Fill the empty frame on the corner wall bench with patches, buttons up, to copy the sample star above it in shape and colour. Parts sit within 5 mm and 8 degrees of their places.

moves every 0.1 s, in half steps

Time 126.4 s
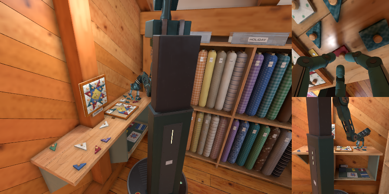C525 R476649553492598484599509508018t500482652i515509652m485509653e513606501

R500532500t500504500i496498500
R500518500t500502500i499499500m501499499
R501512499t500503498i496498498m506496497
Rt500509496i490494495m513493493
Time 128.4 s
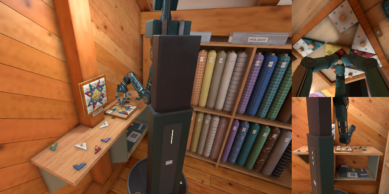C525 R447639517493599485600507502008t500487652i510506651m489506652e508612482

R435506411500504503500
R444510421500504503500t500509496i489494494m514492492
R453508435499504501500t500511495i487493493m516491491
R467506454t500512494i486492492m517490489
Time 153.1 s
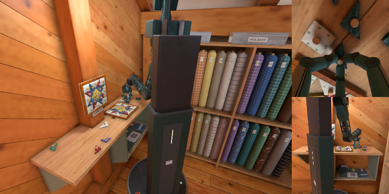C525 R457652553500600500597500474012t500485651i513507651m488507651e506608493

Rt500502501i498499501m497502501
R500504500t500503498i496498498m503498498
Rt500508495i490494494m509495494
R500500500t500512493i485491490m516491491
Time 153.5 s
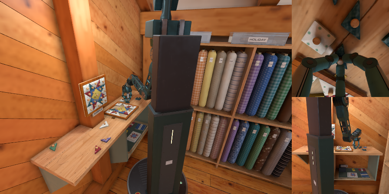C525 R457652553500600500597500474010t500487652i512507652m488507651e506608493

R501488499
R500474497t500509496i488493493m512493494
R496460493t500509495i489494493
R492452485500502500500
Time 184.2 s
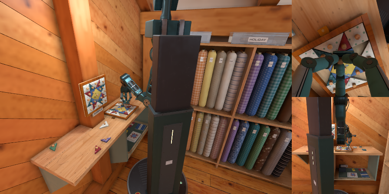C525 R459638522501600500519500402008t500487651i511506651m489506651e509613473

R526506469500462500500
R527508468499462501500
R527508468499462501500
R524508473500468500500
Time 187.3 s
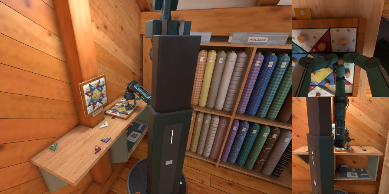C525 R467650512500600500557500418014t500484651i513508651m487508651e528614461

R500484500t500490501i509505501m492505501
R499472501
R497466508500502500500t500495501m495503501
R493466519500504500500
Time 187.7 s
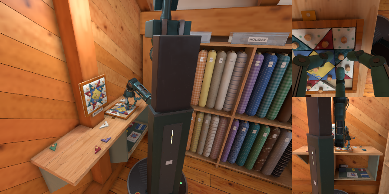C525 R467644513500600500556500417032t500475652i521512652m479512652e526615463

R488472540501506501500
R481482560500510503500
R474488579500514503500
R470490596500516503500
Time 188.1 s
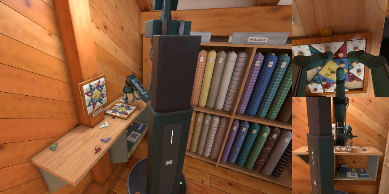C525 R462640526498600500550501413033t500475652i522513652m478513652e516614470

R469492604501514501500
R471496606503514503500
R474500603501514504500
R475502605501514504500
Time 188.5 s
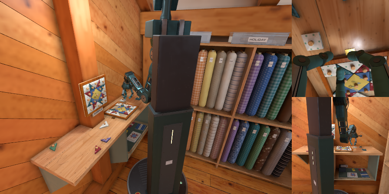C525 R456640548496600500540502409033t500475652i522513652m478513652e505611484

R475504605503512503500
R474506603503512503500
R474508603501512504500
R475512602502512506500
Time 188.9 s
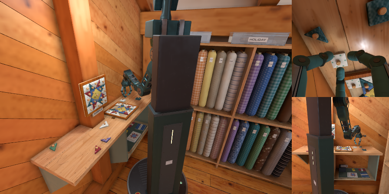C525 R451641570494600500532502405033t500475652i522513652m478513652e497603500

R479514591504512504500
R483512574503510503500
R488510553503506503500
R494506532503504503500
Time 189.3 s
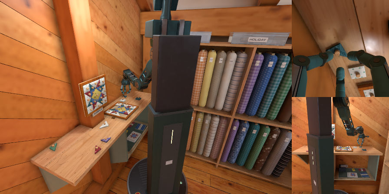C525 R448643585492600501526504404033t500475652i522513652m478513652e493594511

R496504514
hold
hold
hold
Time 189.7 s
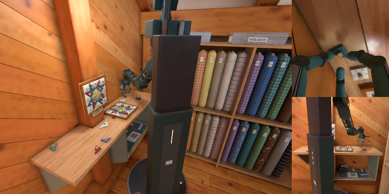C525 R448644586492600502526504403033t500475652i522513652m478513652e492594512

R494520500t500502500i498499500m502499500
R490540498t500508500i493496500m507496500
R490542498t500511500i490494500m510494500
R494532500i493496500m507496500
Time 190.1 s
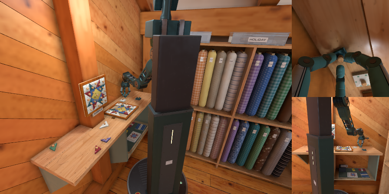C525 R446650586492600502526504403017t500483652i515509653m485509653e492593512

R497518500t500504499i495497498m505497498
R500510500t500501500i499499500m501499500
Rt500502499i497498499m503498499
Rt500505498i493496497m507496497
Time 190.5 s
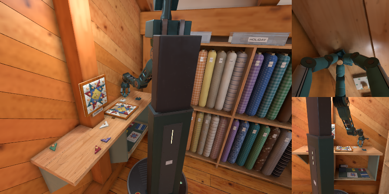C525 R446652586492600503526505404013t500485652i513508652m487507652e491593512

R500504500
R500502500
R500490500
R500478497i495497498
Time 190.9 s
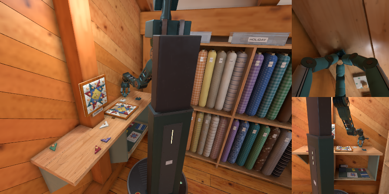C525 R446650586492600502526505403009t500486652i510506651m488507652e492593512

R502462487500502500500t500505498m507496496
R505454472t500506497i496498498m508495495
R500458452500504497500t500507497i495497498m509494495
R494472433502508496500i494496497m510494495
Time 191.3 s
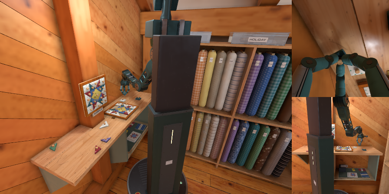C525 R446642579492600503523505403009t500487652i510506651m488507651e492596508

R487482410503510495500t500508496i493496496m510493494
R484486394502510493500t500509495i492495495m512492493
R484490386500510494500t500510495i491495495m512491492
R489494385502508496500t500511495i490494495m513491492
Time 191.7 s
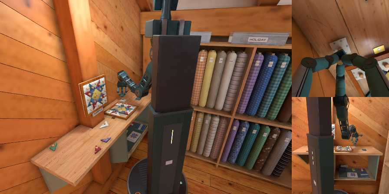C525 R443639557496600506517507402008t500487651i510506650m488507651e493604494

R496498384503508497500i489494494m514490491
R501498384501506499500t500512494i488493493m515489490
R507498384500506500500m516489490
R510498384m515489490
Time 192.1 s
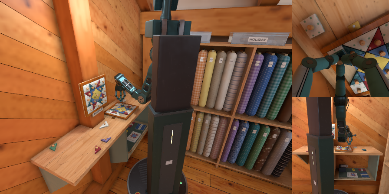C525 R444639533496600509512509401008t500487651i510505651m489507651e498610480

R513500385500504500500m515489490
R514500386499504501500m515489490
R517504386496502501500m515489490
R520508389494502502500m515488490
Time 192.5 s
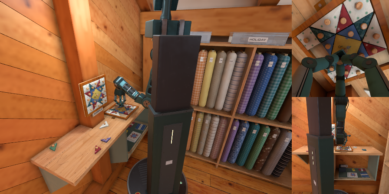C525 R447639509495600508510508401008t500487651i510505651m489507651e506613470

R516510400493500504500m515488490
R511510418493500504500t499512493m515488490
R505510442494500502500t499512493i489494493m515488489
R504508465496500501500t499512493m515488489
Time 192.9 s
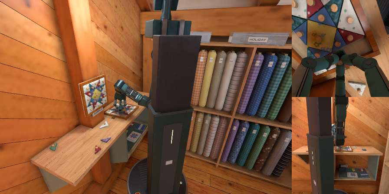C525 R449641493492600505509506401008t500487651i510505651m489507651e513614466

R501504483t499508496i494497497m510491493
Rt499508496m510490493
Rt499508496m510490493
Rt499509496m510490493
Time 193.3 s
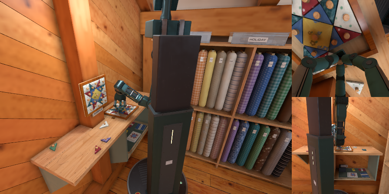C525 R449641492492600504509505401008t500487651i510506651m488507651e514614466

R500502500t499509496m510490493
R503516497m510490493
R506532498500502500500t499509495i494497497m510490493
R506536498t499509495m510490493
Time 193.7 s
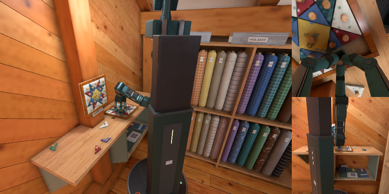C525 R450644492493600504509504401008t500487651i510506651m489507651e516614465

R501528499t499509495m510490493
R500520500t499509495i495497497m510490493
R497512503t499509495m510490493
R499508501t499509495m510490493
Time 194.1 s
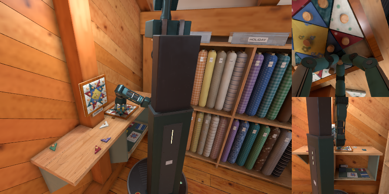C525 R450649492493600504509505400008t500487651i510506651m489507651e518614465

R500508500t499509496m510490493
Rt499509496i495497498m510489493
R500502500t499509496m510489493
Rt499511495i493496497m512488492
Rt499512494i492495496m513487491
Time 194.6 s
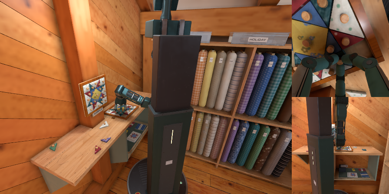C525 R450650492492600504509505400008t500487651i510506651m488507651e518614465

Rt499510495i493496497m511490493
R500500500500502500500t500503499i498499499m504496498
Rt500499500i501500500m499500500
Rt500498500i501501500m499501500
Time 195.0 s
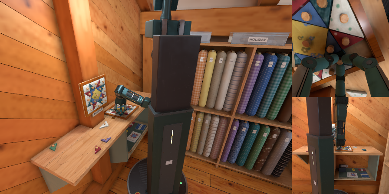C525 R450650492492600504508505400010t500486652i510506651m488507652e518614465

R500498500t500498499i502501500m499501499
R500496500t500498499i503502500m498501499
R500492500t500495500i506504501m495503500
R500482500t500491501i509505501m492505501
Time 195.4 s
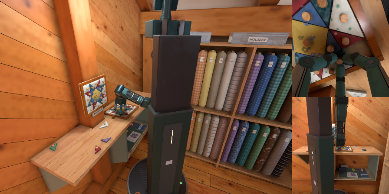C525 R450649492492600504508505400016t500483651i513508651m485509651e517614465

R499472499500498500500t500492501i508505501
R495466491i506503501
R491466481500498503500t500498500
R481472463502496506500t500499500
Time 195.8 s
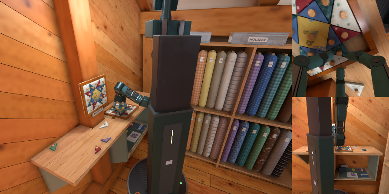C525 R449642490491600504509505400033t500475652i521512652m478512652e515614465

R472482444504492507500
R461488425504490510500
R453492413503488513500
R445502410503486513500
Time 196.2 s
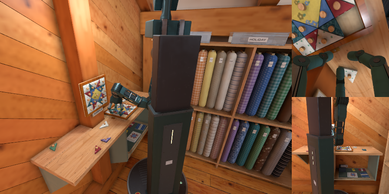C525 R441639476484598506515509402033t500475652i522512652m478513652e511614463

R440512414504486510500
R444516427502488509500
R451514442501492507500
R466510461500494506500
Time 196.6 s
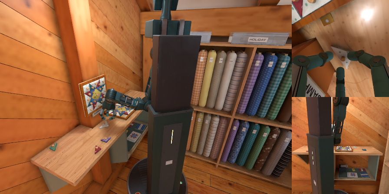C525 R429642460477597508522513403033t500475652i522513652m478513652e505612458

R476506476498496504500
R488502489
hold
hold
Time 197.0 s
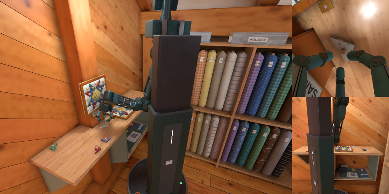C525 R426643457475597507524513404033t500475652i522513652m478513652e502612457

hold
R500526503t500505500i496498500m505497500
R499548501t500510500i491495500m510494500
R499548501t500511500i490494500m510494500
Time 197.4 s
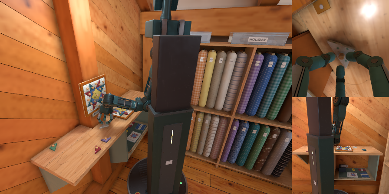C525 R426649457476597507524513404021t500481652i517510653m484509653e504612458

R499532501t500501500i498499499m503499499
R499518501t500506498i492495496m508495496
R500512500t500504500i498499501m502499500
Rt500505499i497498500m506496498
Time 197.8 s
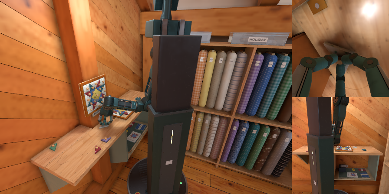C525 R426652457475597507524513404009t500486652i510506650m488507652e504612458

Rt500508496i492495497m512493494
R499506501t500513492i487493492m518490488
R499502501t500512493m517490489
R500492500
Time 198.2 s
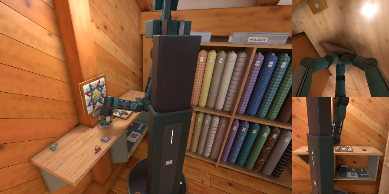C525 R425652457476597507524513404007t500486651i509505649m489506651e504612458

R501478501m516491490
R508462506t500509495i490495495m513492492
R516454515t500507497i493496497m511494494
R528462531501502501500i493496496
